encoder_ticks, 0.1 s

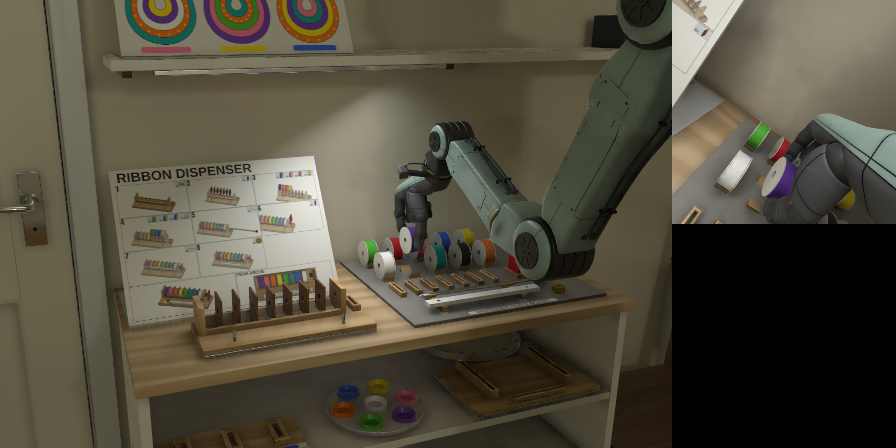R joints 19 22 94 -1 -79 1, 688 -188 94, 1 0 -100, 94 -34 1, 33, tips 20 19 149, 20 91 150, 8 52 80, -13 49 71. Torso joints 672. Base. Camera -320 851 542, 74 -61 -28, -64 -77 0
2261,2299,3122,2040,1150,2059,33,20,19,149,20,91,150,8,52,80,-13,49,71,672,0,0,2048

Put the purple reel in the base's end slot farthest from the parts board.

2244,2306,3173,2033,1085,2067,18,21,33,146,21,79,148,8,52,77,-13,50,69,672,0,0,2048
